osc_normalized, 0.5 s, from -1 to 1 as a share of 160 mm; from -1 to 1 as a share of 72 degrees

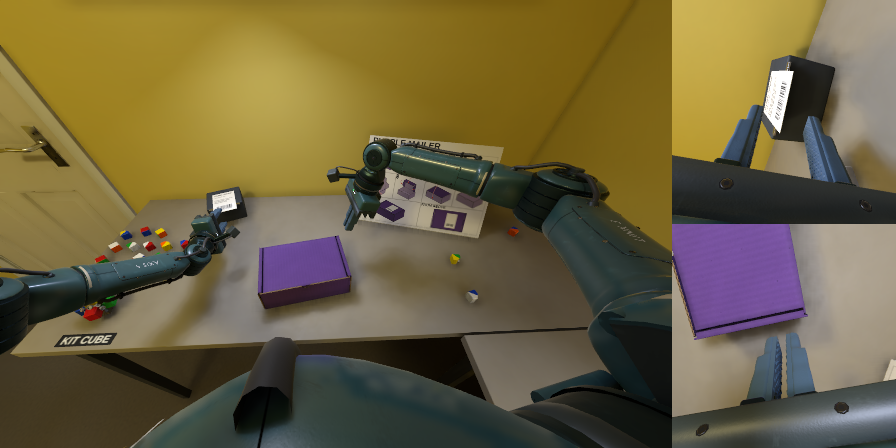R 537 -149 151, 2 30 -95, 100 1 3, 7. L 714 229 91, 97 -9 -22, -22 -3 -97, 40. Base. Head -13 43. Camera 110 -18 574, 71 -16 -69, -22 -98 0

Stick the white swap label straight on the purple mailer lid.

[0.000, 0.000, 0.000, 0.000, 0.000, 0.000, 0.85, 0.058, -0.004, -0.026, 0.000, 0.005, 0.001, 0.27, 0.000, 0.000, 0.000, 0.000, 0.000]
